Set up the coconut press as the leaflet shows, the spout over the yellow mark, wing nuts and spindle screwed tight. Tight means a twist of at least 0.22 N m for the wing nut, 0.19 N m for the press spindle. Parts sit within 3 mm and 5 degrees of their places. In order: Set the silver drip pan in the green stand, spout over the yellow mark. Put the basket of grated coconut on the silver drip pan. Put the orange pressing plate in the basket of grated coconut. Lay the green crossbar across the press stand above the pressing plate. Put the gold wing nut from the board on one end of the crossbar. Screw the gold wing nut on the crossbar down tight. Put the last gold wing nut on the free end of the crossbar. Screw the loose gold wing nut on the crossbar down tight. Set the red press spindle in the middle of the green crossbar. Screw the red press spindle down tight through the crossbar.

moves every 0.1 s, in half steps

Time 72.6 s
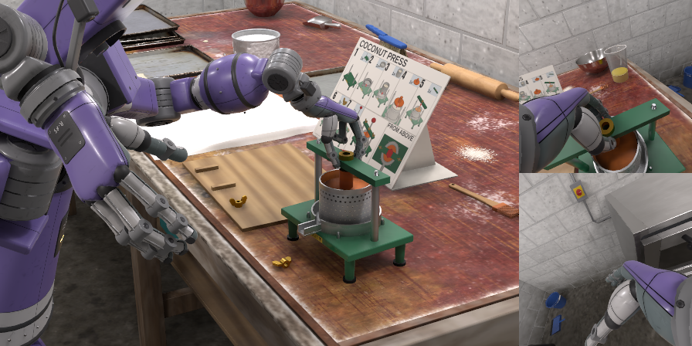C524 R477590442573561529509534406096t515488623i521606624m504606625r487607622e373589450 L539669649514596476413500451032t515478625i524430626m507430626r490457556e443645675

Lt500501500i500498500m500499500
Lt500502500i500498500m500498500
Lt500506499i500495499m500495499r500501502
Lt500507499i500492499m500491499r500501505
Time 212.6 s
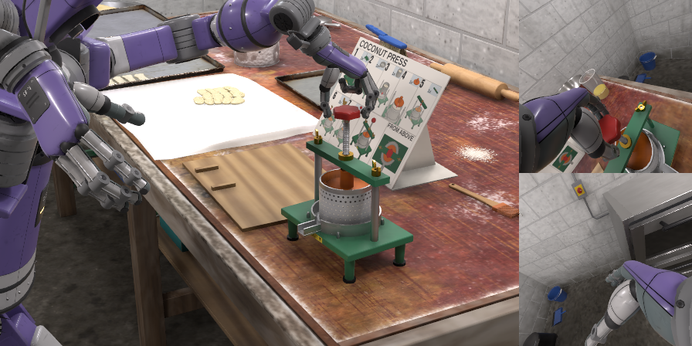C524 R463590470573561529509534406096t515488623i521606624m504606625r487607622e359589478 L539643649500600500400500492058t515490625i523417625m506417625r490460566e459617693

L502498499500380500500t500496500i500505500m500505500e559488440
L502498499500396500500t500496500i500505500m500505500
L499498498502438499500t500496500i500505500m500505500
Lt500499500i500501500m500501500
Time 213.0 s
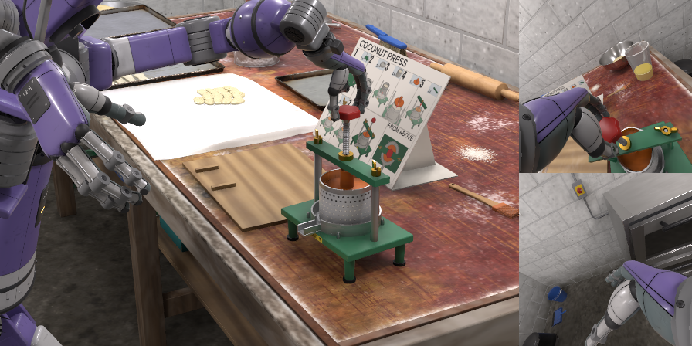C524 R463590470573562529509534406096t515488623i521606624m504606625r487607622e359589478 L540643649501600500428500431048t515486625i523423625m506423625r490460566e468615683

L498502501501496502500t501493499i500503499m500503499r500500499
Lt501485498i500506499m500506498r500500497
Lt501480497i499509499m500509498
L500500500500514500500t501481497r500500497
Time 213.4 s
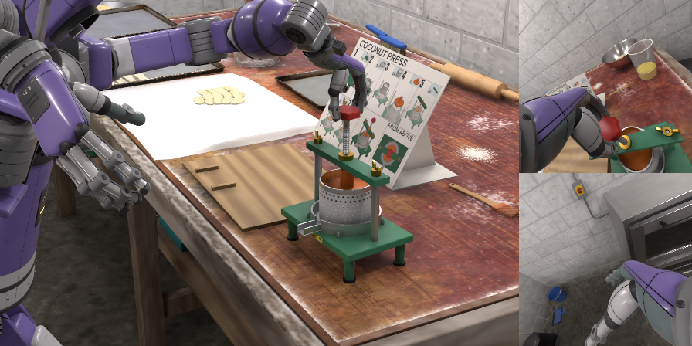C524 R463590470573561529509534406096t515488623i521606624m504606625r487607622e359589478 L539643649500600500429500430044t515484624i524424625m506424625r490460563e469615682

L501502502500556500500t501480496i499511499m500511498r500500497
L501502502501596502500i499511498e450504557
L500502500501614502500r500500497
L500502500498616501500i499510498
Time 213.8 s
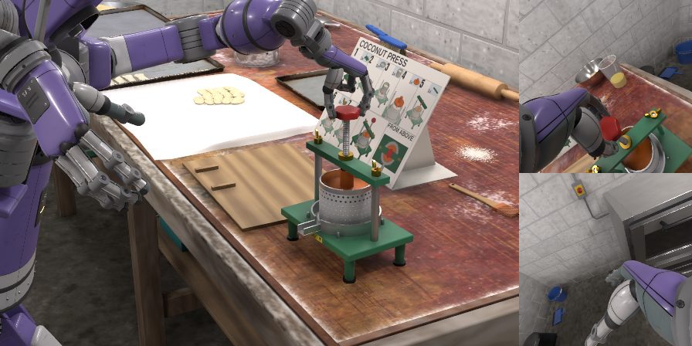C524 R462590470573561529509534406096t515488623i521606624m504606625r487607622e359589478 L540643649499600501403500478044t516484625i523425625m506425625r490460560e461616691

L500502500498616501500t500481496i499509498m500509497r500499497
L499502503497614499500m500509498
L501502502497612499500t499482497r500499498e505504496
L501502502500612500500t499481497m500510498r500499499
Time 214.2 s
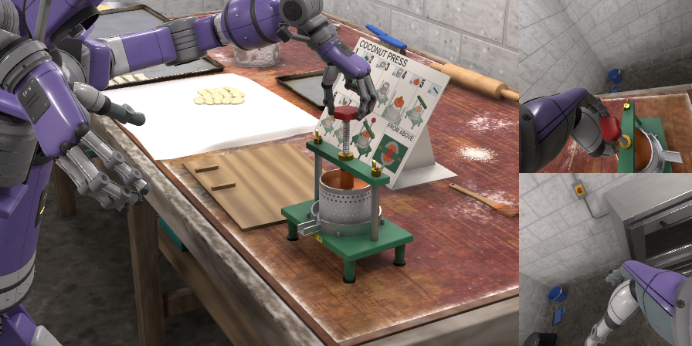C524 R463590470573561529509534406096t515488623i521606624m504606625r487607622e359589478 L539643649500600500417500555044t516484624i524425625m506425625r490459557e457618694

L501502502500614500500t499481496r500499499
L501502502498614501500
L501502502498606501500
L503502501501594502500t498483497r500499499
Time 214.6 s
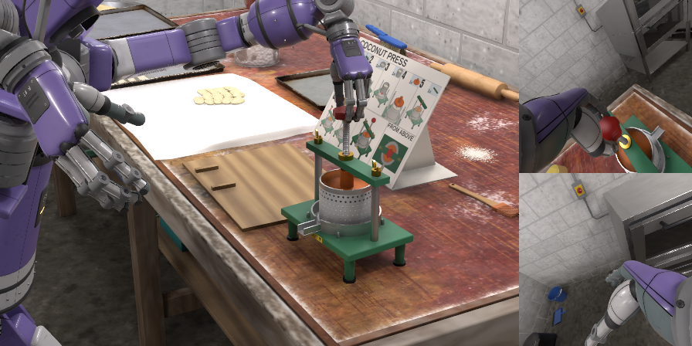C524 R463590470573561529509534406096t515488623i521606624m504606625r487607622e359589478 L539643649501600499479501598044t516483624i524424625m506424625r490458556e469617682

L503502501503578501500t499489498i499507499m500507498r500499500
L500502500502544499500t499498500i500502500m500502500r500500501
Lt499501500i500499500m500499500r500501501
L501502502501500502500t499501500r500501500
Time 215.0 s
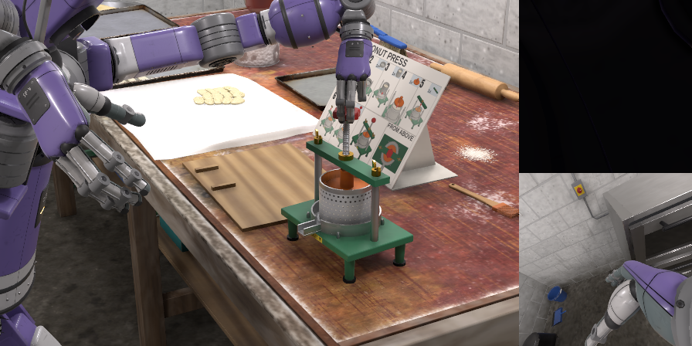C524 R463590470573561529509534406096t515488623i521606624m504606625r487607622e359589478 L540643649501600499515501599046t517485624i524423625m506424626r490458557e477612670

L501502502501488502500t499502500i500498500m500498500
L500502500503460501500t500503500i500498500m500498500
L501500502500432500500t500505500i500495500m500494500r500501502e446530586
L499498503500410500500t499503500m500495500r500501505
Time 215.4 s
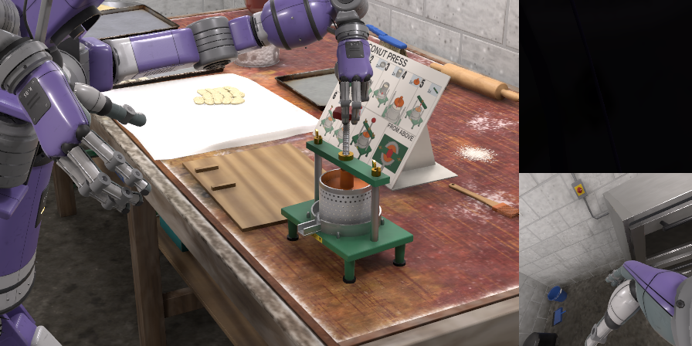C524 R463590470573561529509534406096t515488623i521606624m504606625r487607622e359589478 L540644649500600501489499599053t516488624i524420625m506420626r490458557e471615678

L498498501498396501500r500500506
L497500497497386499500r500501506
L499500496497388499500r500501505
L499500498497388499500
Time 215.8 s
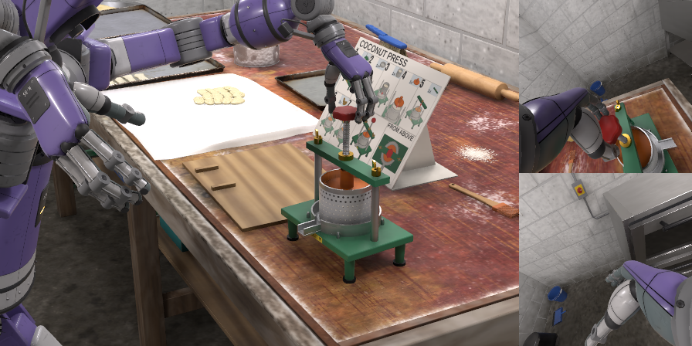C524 R463590470573561529509534406096t515488623i521606624m504606625r487607622e359589478 L539644649499600501423499564058t515489624i524417625m506417626r490460564e458618693

L499500498499388498500e484484514
L499498498499388498500
L501498497499384498500
L502500499500382500500t500495500i500505500m500505500
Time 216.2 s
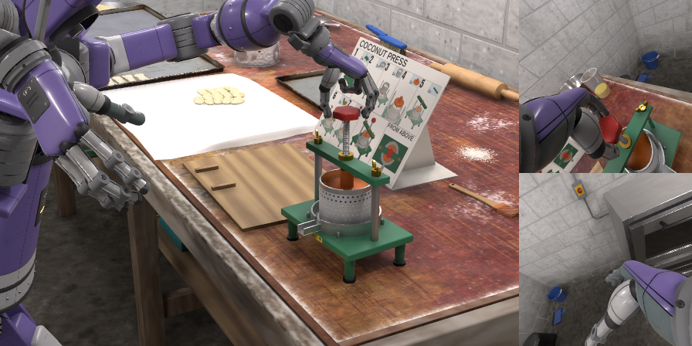C524 R463590470573561529509534406096t515488623i521606624m504606625r487607622e359589478 L539643649500600500401500489058t515489624i524417625m506417626r490460566e459616693

L502500499500384500500e559488440
L500498500500400500500t500495500i500505500m500506500
L499500498500442500500t500501500i500505500m500506500
L500502500501498502500t500499500i500501500m500501499
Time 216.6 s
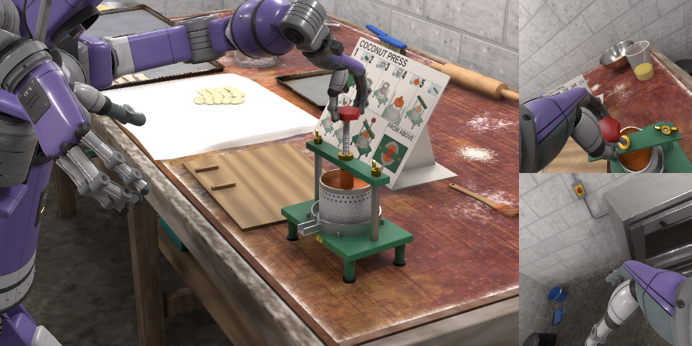C524 R463590470573561529509534406096t515488623i521606624m504606625r487607622e359589478 L540643649501600499428500431048t515486625i524423625m506423626r490460566e468614683

L500502500501556502500t500492499i499503500m500503499r500500499
L498502501501598502500t501483498i499506499m500506498r500500497
L498500501500616500500t501480497i499508499m500509498e441506560
L499502503500616500500r500500497
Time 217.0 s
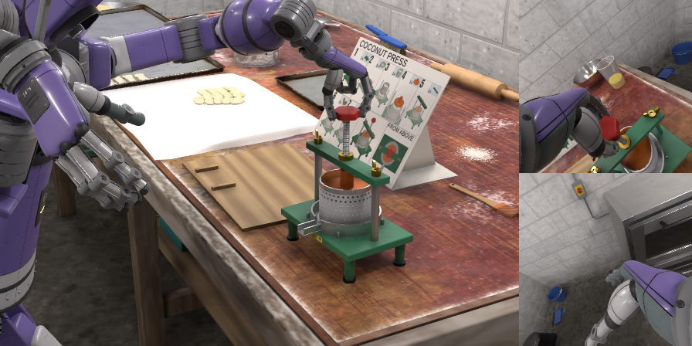C524 R462590470573561529509534406096t515488623i521606624m504606625r487607622e359589478 L539644649499600500402500480044t516484624i524424625m506424625r490460563e460616691

L501502502500614500500t499480496i499511498m500512497r500500497
L501502502498612501500
L501500504497612499500r500500497
L501500504497614499500
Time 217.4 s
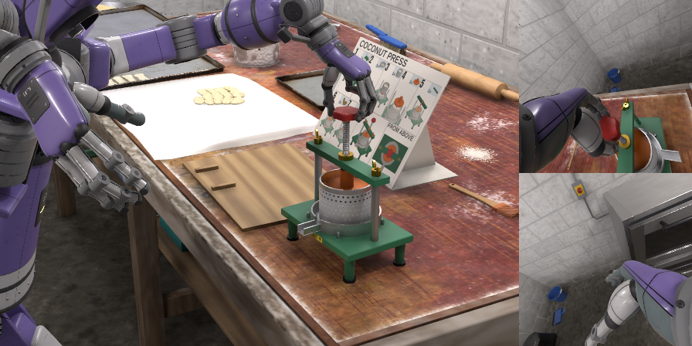C524 R463590470573561529509534406096t515488623i521606624m504606625r487607622e359589478 L539644649499600501417499556044t517483624i524425625m506424625r490460560e457618694

L501500504500618500500t498480496r500499497
L503502503500614500500
L503502503498604501500
L503502503498592501500t497480496r500499499
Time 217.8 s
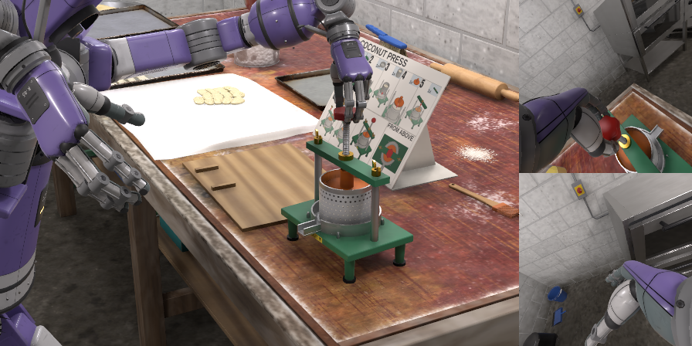C524 R462590470573561529509534406096t515488623i521606624m504606625r487607622e359589478 L539644649500600500481500598044t517483624i524424625m507424625r490459557e469617681

L503500501500576500500t498488498i499507499m500507498
L503500501500540500500t500498500i500501500m500502500r500500501
Lt500501500i500499500m500499500r500501501
L501500502t499502500i500499500m500499500
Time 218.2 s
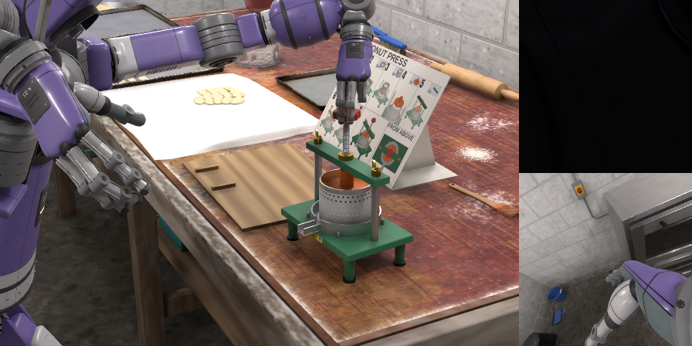C524 R463590470573561529509534406096t515488623i521606624m504606625r487607622e359589478 L540644649500600500514500599046t518484625i524423625m507423625r490459557e477612669

L500500500500488500500t499502500i500499500m500499500
L500502500500456500500t499503500i500499500m500498500e465518566
L501500502500428500500t499505500i499495500m500495500r500500502
L496500501500408500500t499504500i499495500r500501505
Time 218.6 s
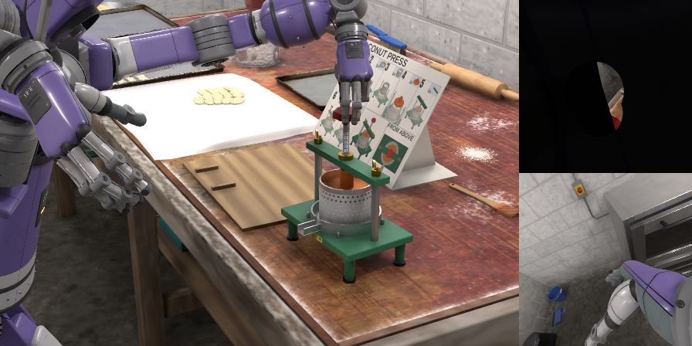C524 R463590470573561529509534406096t515488623i521606624m504606625r487607622e359589478 L540644649500600501487499599053t517487625i524420625m507420625r490459558e471615679

L498498501497394499500t498502500i499497500r500501506
L499500498497388499500r500500505
L499500498497386499500r500500503
L499500496497386499500r500500502
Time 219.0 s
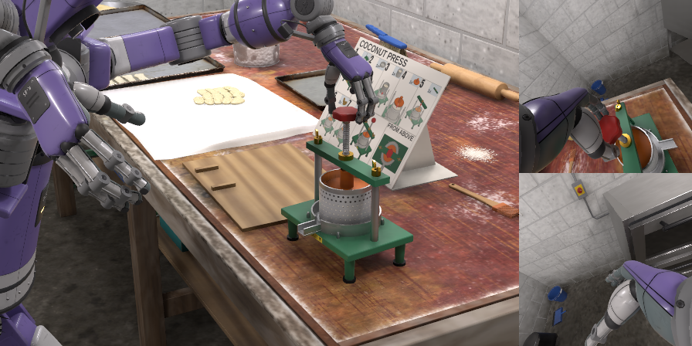C524 R463590470573561529509534406096t515488623i521606624m504606625r487607622e359589478 L540644649499600501422499563058t515490625i523417625m507417625r490460565e458617693

L499498498497386499500
L501500497497386499500
L502500499500384500500e531484474
L502500499500384500500t500495500i500505500m500505500
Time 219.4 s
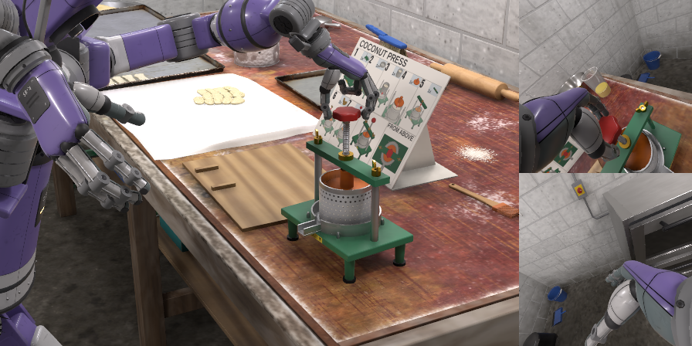C524 R463590470573561529509534406096t515488623i521606624m504606625r487607622e359589478 L539644649500600500401500487058t515490625i523417625m507417625r490460566e459615693

L502498499500382500500
L499498498502402499500i500505500m500505500
L499500498503446501500t500501500i500505500m500505500
Lt500498500i500501500m499501500
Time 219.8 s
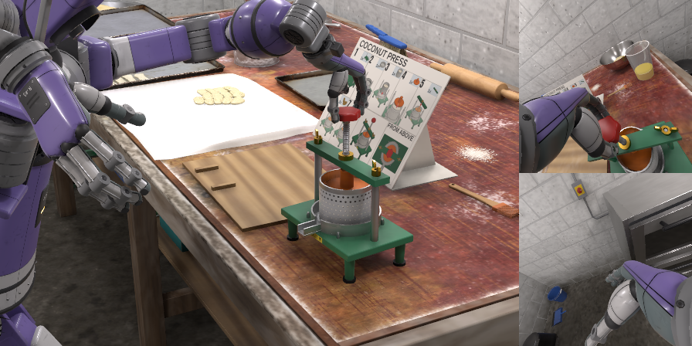C524 R463590470573561529509534406096t515488623i521606624m504606625r487607622e359589478 L540644649501600500428501431048t515486625i523423625m507423626r490460566e468614683

Lt501490499i500503500m499504499r500499499
Lt501482497i500507499m499507498r500500497
L500500500t501480496i499509498m500509497
L500500500500504500500r500500497
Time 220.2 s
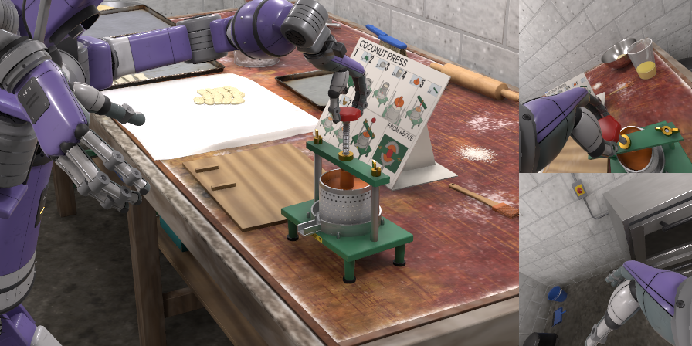C524 R463590470573561529509534406096t515488623i521606624m504606625r487607622e359589478 L539644649500600500429500430044t515483624i524424625m506424625r490460563e469614682

L501500502500542500500t501480496i499511498m500512497r500500497e476498528
L501500502500586500500
L501500502500610500500r500500497
L500502500498618501500
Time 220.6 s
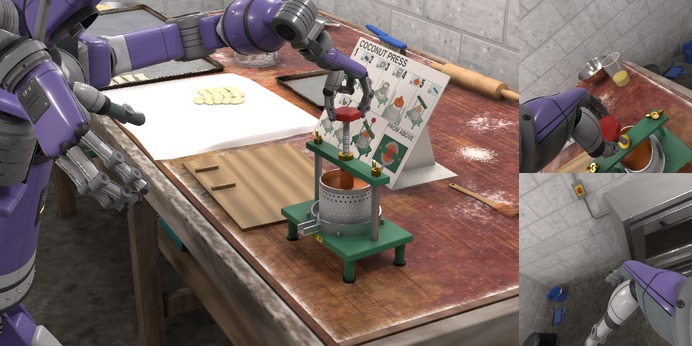C524 R463590470573561529509534406096t515488623i521606624m504606625r487607622e359589478 L540644649500600500404500472044t516484624i524425625m506425625r490460560e461615691

L500502500498614501500t499479496m500510498r500499497e460506536
L498500501497616499500
L499500503499614498500
L501502502500612500500r500499499
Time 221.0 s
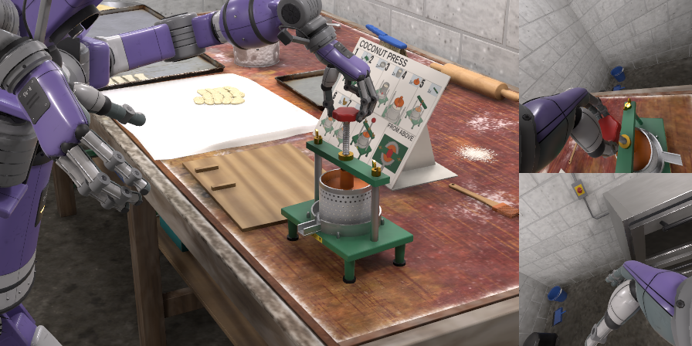C524 R463590470573561529509534406096t515488623i521606624m504606625r487607622e359589478 L539644649500600501414500551044t516483624i524425625m506425625r490459557e456617695

L501502502500612500500
L501502502498616501500
L501502502498610501500t499481496r500499499
L503502503500598500500
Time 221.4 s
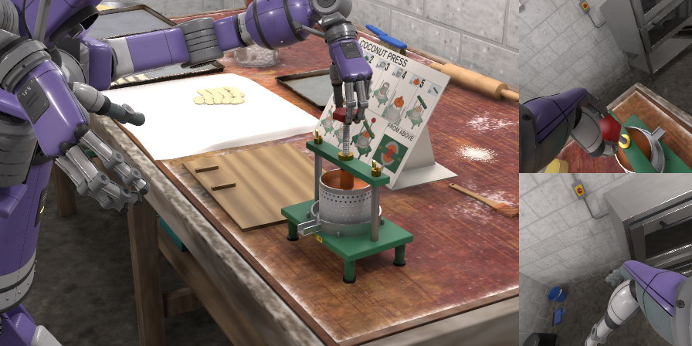C524 R463590470573561529509534406096t515488623i521606624m504606625r487607622e359589478 L539644649500600500475500597044t516483624i524425625m506424625r490458556e468617683

L503502501500582500500t499485498i499508499m500508498
L501500502501554502500t499494499i499504499m500503499
Lt499501500i499500500m500499500r500501501
Lt499501500i500499500
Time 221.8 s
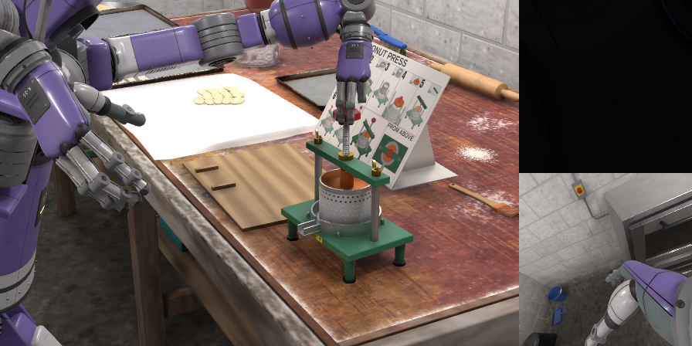C524 R463590470573561529509534406096t515488623i521606624m504606625r487607622e359589478 L539644649500600499515501599046t517484624i524423625m506423625r490457556e477611669

L501500502502496499500t499502500i500499500m500499500
L502502499502468499500t499503500i500499500m500498500e475514548
L500502500500438500500t500505500i500496500m500495500r500500501
L496500501498416501500t500504500i500495500r500501505
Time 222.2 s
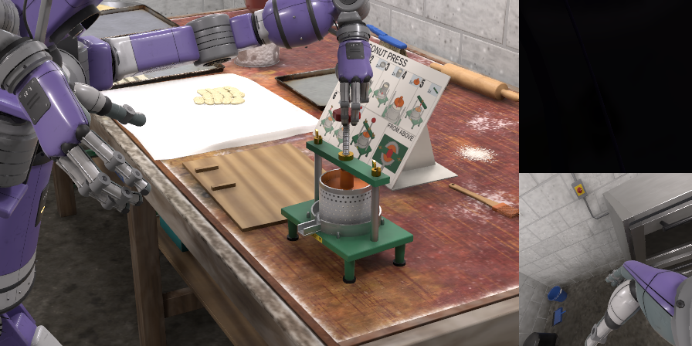C524 R463590470573561529509534406096t515488623i521606624m504606625r487607622e359589478 L540644649500600501494499600052t516487624i524420625m506420626r490458557e472614677

L498500501498398501500t500502500r500501505
L499498498498388501500i500499500r500501506e425506581
L499498498497386499500t499500500r500501505
L497500499497386499500
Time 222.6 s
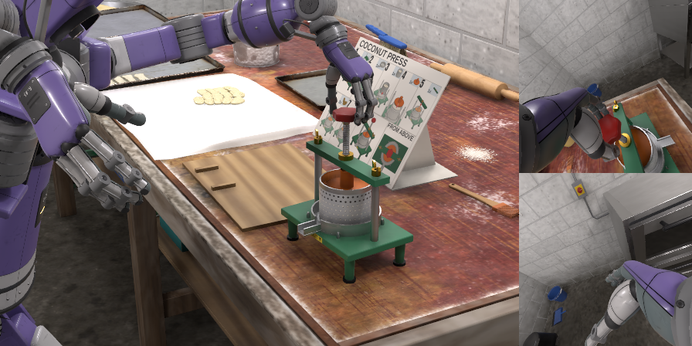C524 R463590470573561529509534406096t515488623i521606624m504606625r487607622e359590478 L540644649499600501427499569057t516490624i524417625m506417626r490460564e459616693

L499500498499386498500r500500502
L499500498499390498500
L501498497499386498500
L501500497500384500500t500497500i500503500m500503500
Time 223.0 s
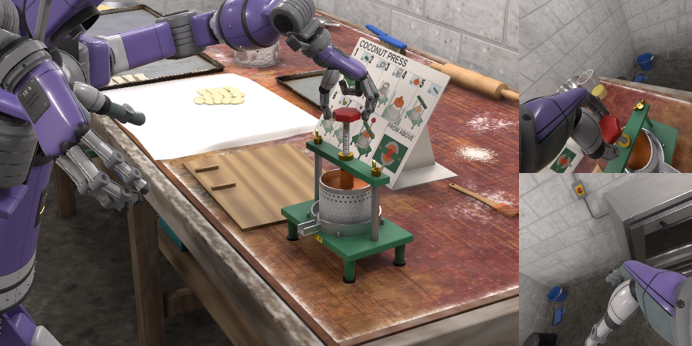C524 R463590470573561529509534406096t515488623i521606624m504606625r487607622e359589478 L539644649500600500400500495057t515490624i524417625m506417626r490460566e458615694

L502500499500384500500t500495500i500505500m500505500
L502500499502392499500t500495500i500505500m500505500e558488436
L500500500502428499500t500495500i500505500m500506500
L500498500503476501500t500499500i500501500m500501500
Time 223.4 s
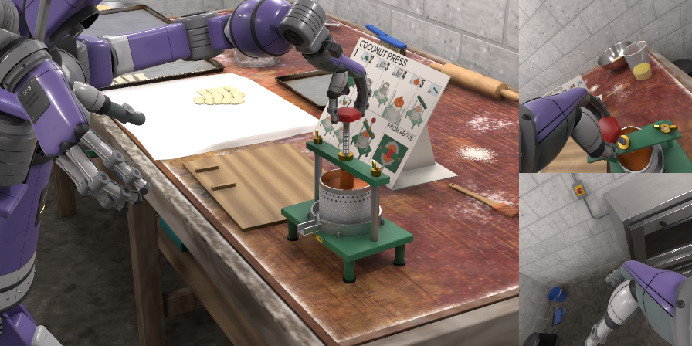C524 R463590470573561529509534406096t515488623i521606624m504606625r487607622e359589478 L540644649501600499427500432048t514486624i524423625m506423626r490460566e468613683

L499502503501540502500t501492500i499503500m500503499r500500499
L498502501501588502500t501484498i499506499m500506498r500500497
L499502503500612500500t501480496i499508498m500509497
L499502503500620500500r500500497e447506552
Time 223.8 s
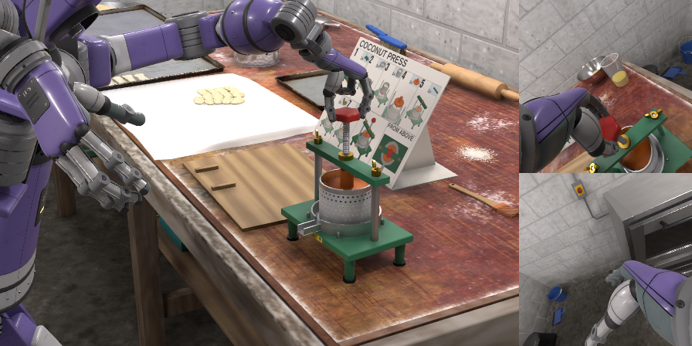C524 R462590470573561529509534406096t515488623i521606624m504606625r487607622e359589478 L539644649500600500403500474044t516484624i524424625m506424625r490460563e461615691

L501502502500616500500t499479496i499511499m500511498r500500497
L501500502500614500500i499511499
L501500502498612501500t498480496r500500497
L501502504498612501500t498481496i499510498m500510497
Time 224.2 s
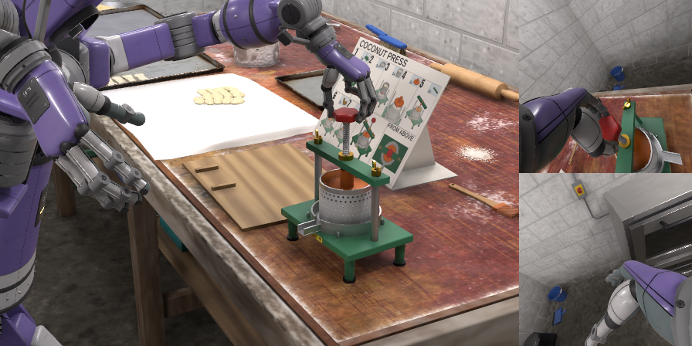C524 R463590470573561529509534406096t515488623i521606624m504606625r487607622e359589478 L539644649499600501414499551044t517483624i524425625m506424625r490460560e457616695

L501502504497616499500t497482496i499509498r500499497
L503502503499616498500t497483497m500509498
L503502501500608500500
L503502501500596500500t497482497r500499499
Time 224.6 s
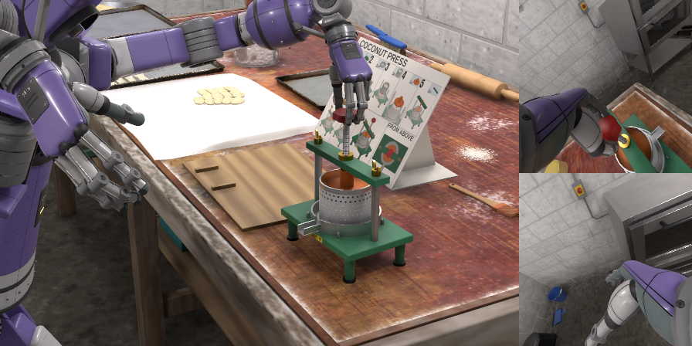C524 R462590470573561529509534406096t515488623i521606624m504606625r487607622e359589478 L539644649500600500476500597044t517483624i524424625m507424625r490459557e468616683

L503502501500584500500t497486498i499507499m500508498
L503500501500552500500t499496500i500503500m500503500
Lt500501500i499500500m500500499r500501501
Lt500501500i500499500m500499500
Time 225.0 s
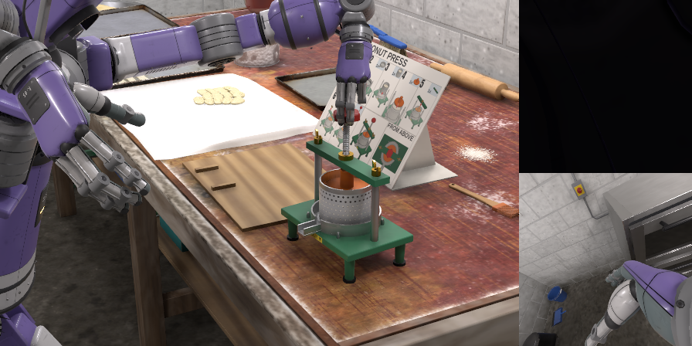C524 R463590470573561529509534406096t515488623i521606624m504606625r487607622e359589478 L539644649500600499514500599046t517484625i525423625m507423626r490458557e476612670

L501502502500494500500t500502500i500499500m500498500
L502502499500466500500t500503500i500498500m500498500e472512551
L500500500500434500500t499505500i500495500m500495500r500500501
L496500501500412500500i499495500r500501504
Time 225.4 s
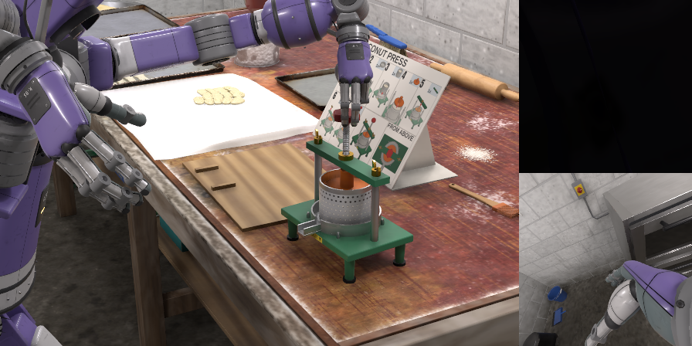C524 R463590470573561529509534406096t515488623i521606624m504606625r487607622e359589478 L540645649500600501492499600053t517487625i524420625m507419625r490459558e471614679

L498500501498394501500t499502500i499497500r500501506
L499498498498388501500r500501506
L499498498497386499500t499500500r500500504
L499500498497388499500e460486536
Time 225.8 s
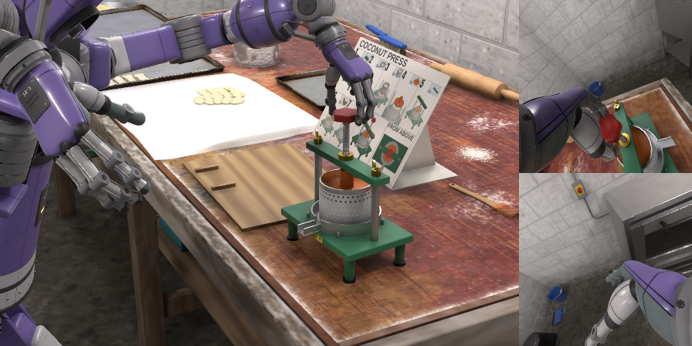C524 R463590470573561529509534406096t515488623i521606624m504606625r487607622e359589478 L540645649499600501425499566058t516489625i523417625m507417625r490460565e458617693

L499500498499388498500
L499498498499386498500r500500501
L501500497499386498500
L501500497499382498500t500496500i500504500m500504500
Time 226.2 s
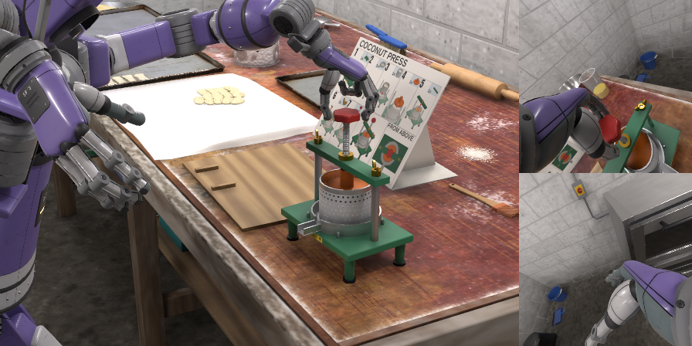C524 R463590470573561529509534406096t515488623i521606624m504606625r487607622e359589478 L539645649500600500400500491058t515489625i523417625m507417625r490460566e458614694

L502500499500382500500t500495500i500505500m500505500e558488443
L500498500500394500500i500505500m500505500
L500498500502436499500t500501500i500505500m500505500
L499500498501476502500t500500499i500501500m500501500
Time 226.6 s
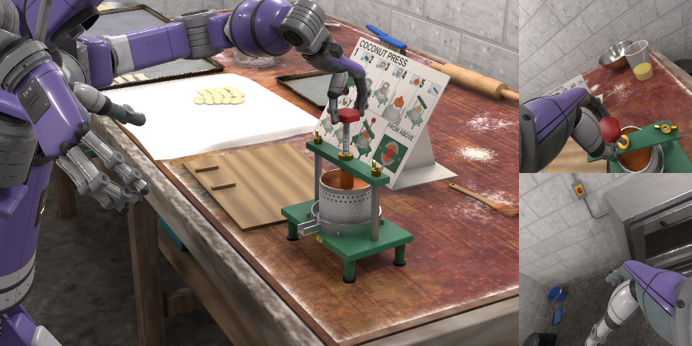C524 R463590470573562529509534406096t515488623i521606624m504606625r487607622e359589478 L540644649501600500427501431049t515486625i523423625m507423626r490460566e467612684

Lt500493499i500503499m499503499r500500499
L500502500501500502500t501485498i500506499m499506498r500500497
L500502500501514502500t501479497i499509499m499510498
L500502500500554500500m500509498r500500497
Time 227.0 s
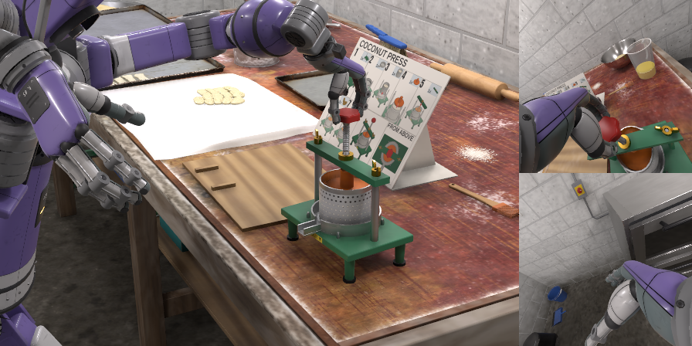C524 R463590470573561529509534406096t515488623i521606624m504606625r487607622e359589478 L540644649500600500427500432044t515484624i524425625m506424625r490460563e468612683

L500502500500594500500t501479497i499510499m500510498r500500497e447504558
L499502503500616500500r500500497
L501502502500618500500t501480496r500500497
L501504502498616501500t500482496r500499497
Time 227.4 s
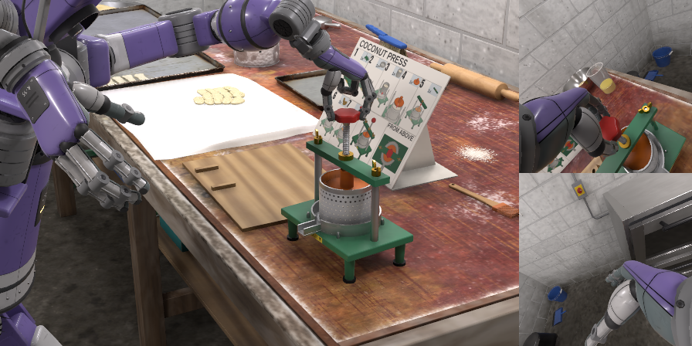C524 R462590470573561529509534406096t515488623i521606624m504606625r487607622e359589478 L539644649500600501400500498044t516483625i524425626m506425625r490460560e458614694

L501504502498614501500t499483497i499509498m500509498
L501504502498612501500t499484497i499508498m501508498r500499498
L501502502500612500500t499485497r500499498
L501502502500616500500t499484497i499508499
